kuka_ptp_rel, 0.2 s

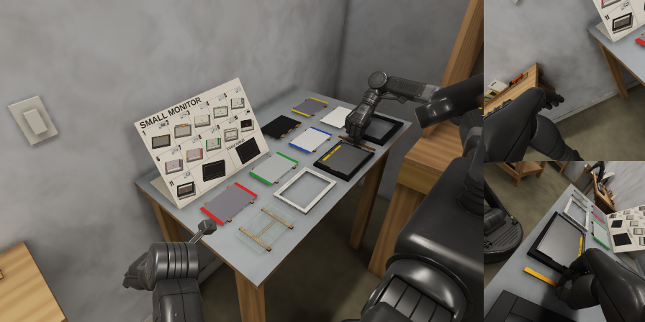R joints 90 73 -86 68 128 -88 -92, 452 -460 19, 0 4 -100, 7 100 4, 0, tips 15 37 124, 16 56 125, 6 44 74, -10 41 66, -21 39 59. L joints 9 95 7 119 -106 67 -136, 438 418 103, 0 0 -100, -99 -17 0, 96, tips 15 12 123, 21 -106 124, 4 -106 125, -13 -107 122, -28 -104 102. Torso joints 219. Base. Camera 47 508 706, 59 -52 -62, -70 -71 -7

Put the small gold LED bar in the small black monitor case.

R: PTP_REL {A1 -0.26, A2 -0.15, A3 -0.02, A4 -0.26, A5 0.03, A6 0.15, A7 -0.27}
